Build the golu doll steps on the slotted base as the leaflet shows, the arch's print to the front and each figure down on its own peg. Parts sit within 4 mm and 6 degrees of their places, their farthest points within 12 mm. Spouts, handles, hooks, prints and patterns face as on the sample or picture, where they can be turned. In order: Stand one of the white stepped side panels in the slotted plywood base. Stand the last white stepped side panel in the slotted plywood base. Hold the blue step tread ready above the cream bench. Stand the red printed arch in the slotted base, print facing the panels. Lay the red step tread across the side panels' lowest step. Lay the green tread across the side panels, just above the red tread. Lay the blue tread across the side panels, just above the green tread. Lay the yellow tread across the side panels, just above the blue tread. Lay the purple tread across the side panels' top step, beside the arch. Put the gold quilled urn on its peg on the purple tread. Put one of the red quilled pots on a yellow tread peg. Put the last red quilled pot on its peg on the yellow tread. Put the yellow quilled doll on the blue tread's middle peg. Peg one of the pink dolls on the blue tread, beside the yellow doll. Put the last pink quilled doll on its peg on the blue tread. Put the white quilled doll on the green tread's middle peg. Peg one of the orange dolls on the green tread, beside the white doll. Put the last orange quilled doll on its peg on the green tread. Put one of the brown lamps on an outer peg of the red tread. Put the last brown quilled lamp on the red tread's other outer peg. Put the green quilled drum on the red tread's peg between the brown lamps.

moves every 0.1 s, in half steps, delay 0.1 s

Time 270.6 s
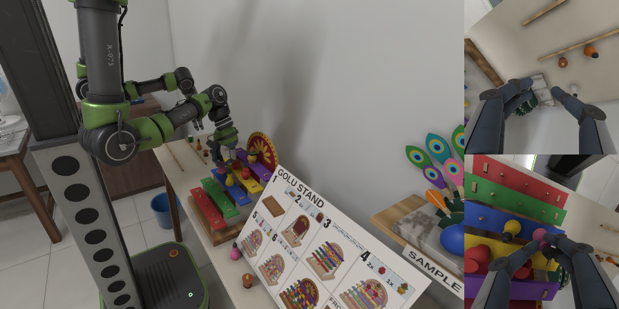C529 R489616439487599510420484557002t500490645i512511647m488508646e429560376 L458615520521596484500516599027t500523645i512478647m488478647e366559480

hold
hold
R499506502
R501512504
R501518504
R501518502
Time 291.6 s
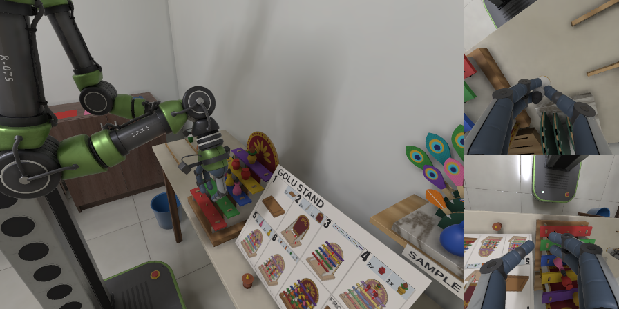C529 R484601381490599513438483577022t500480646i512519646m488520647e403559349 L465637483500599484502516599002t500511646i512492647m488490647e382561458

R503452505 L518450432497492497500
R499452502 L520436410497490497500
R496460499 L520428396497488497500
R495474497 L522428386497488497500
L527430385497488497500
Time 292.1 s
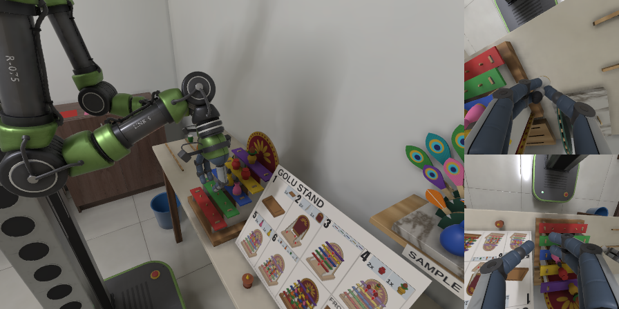C529 R485593381490599513438484577022t500480646i512519646m488520647e405560350 L469627470502598483497517598002t500511646i512492647m488490647e382561456

L531436384496488499500
L535442383498486499500
L538452380498484499500
L541464377500484500500
L541484378499484502500
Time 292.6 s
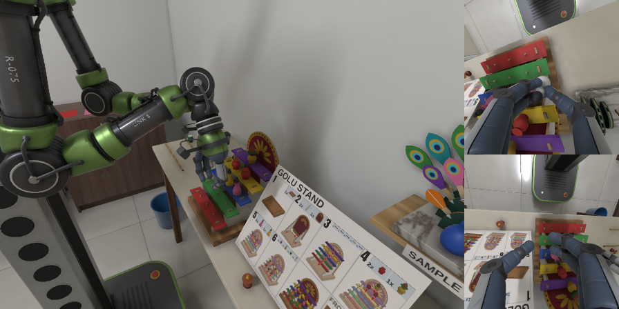C529 R484591381490599513438483577022t500480646i512519646m488520647e406560351 L476614446505598482488518598002t500511646i512492647m488490647e390560452

L540506389501484504500
L532534411503486505500
L523554438503488505500
L512562464
L505554483
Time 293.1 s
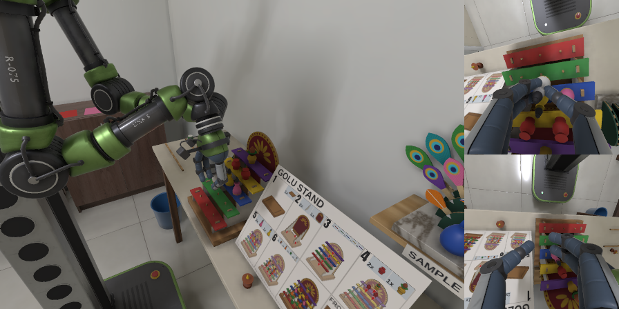C529 R484591381490599513438483577022t500480646i512519646m488520647e406560350 L483617425505599485477516596002t500511646i512492647m488490647e403555444

L499534496
L498516499
hold
hold
hold
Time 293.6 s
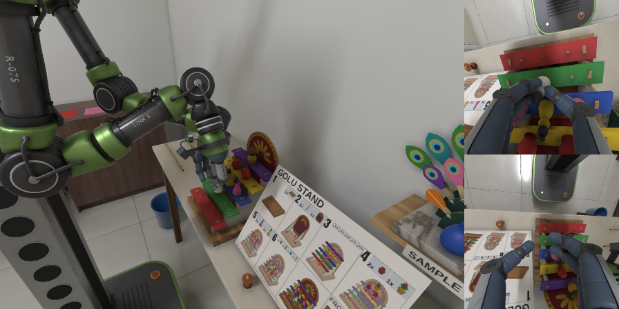C529 R484591381490599513438483577022t500480646i512519646m488520647e406560350 L484624423504599485476516596002t500511646i512492647m488490647e405554443

L496508501
L495516503
R498498501 L495522503
L495522503
L498520501
L498518501
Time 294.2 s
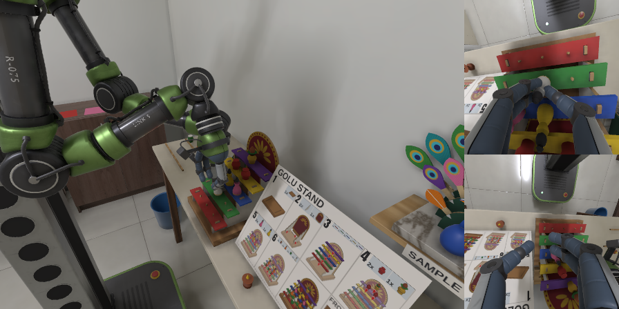C529 R484591381490599513438483577022t500480646i512519646m488520647e406560351 L484627423504599485476516596002t500511646i512492647m488490647e406554443

hold
hold
hold
Lt500495498i500506498m500507497
Lt500498499i500502499m500502499
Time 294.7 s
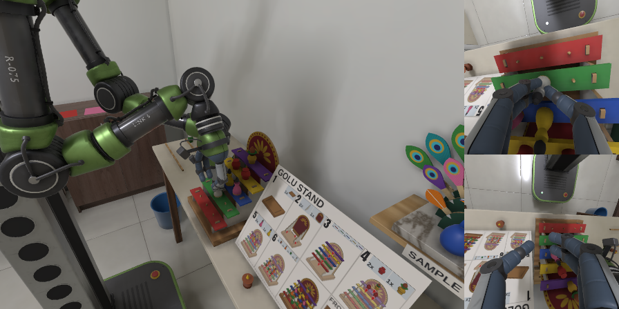C529 R484591381490599513438483577022t500480646i512519646m488520647e406560351 L484629423504599485476516596002t500511646i512492647m488491647e406554443

Lt500501500i500499500m500499500
Lt500502500i500498500m500498500
Lt500504500i500497500m500497500
Lt500505500i500496500m500496500
Lt500510500i500488499m500491500
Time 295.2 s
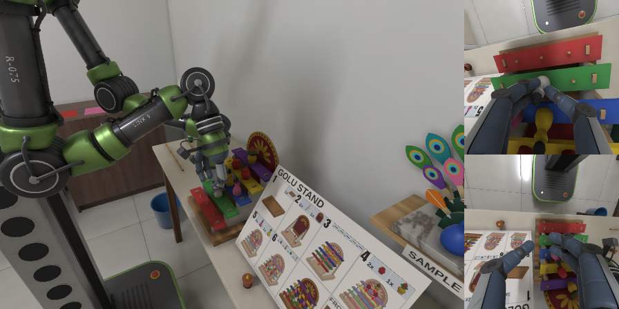C529 R484591381490599513438483577022t500480646i512519646m488520647e406560351 L484629423504599485476516596007t500513645i512490648m488488647e406554443

Lt500506500i500491499m500493500
Lt500503500
Li500499500m500499500
L498496501
L498482501
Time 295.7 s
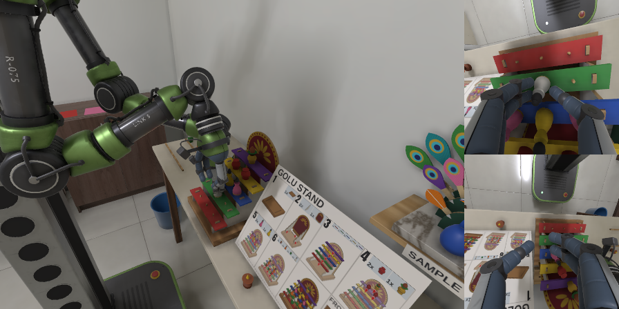C529 R484591381490599513438483577022t500480646i512519646m488520647e406560351 L484629423504599485476516596023t500521645i512480647m488480647e406554443

L498464501
L498442499
L497428503t500502500i500497500m500498500
L493422519498500499500
L487424542499502498500i500498500
